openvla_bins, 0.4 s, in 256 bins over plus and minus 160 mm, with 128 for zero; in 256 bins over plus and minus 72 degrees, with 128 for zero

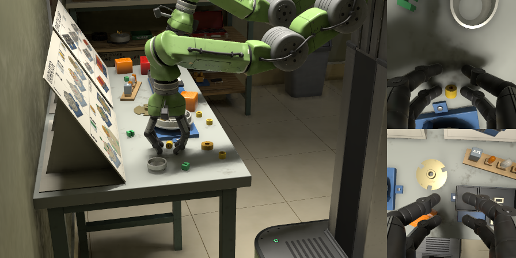R -74 -218 1646, -32 90 30, -26 -38 89, 30, tips 18 -23 146, 18 23 147, -18 23 146, -18 -23 147. L -64 43 1365, 1 91 42, -100 0 4, 25, tips 18 21 146, 18 -20 146, -18 -21 147, -18 22 147. Base. Camera 605, -1 -91 -40

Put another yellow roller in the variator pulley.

128 128 128 128 128 128 60 128 128 128 128 128 128 128 128 128 128 128 128 127 115 122 128 135 134 53 128 128 128 128 128 128 128 128 128 128 128 128 128 128 128
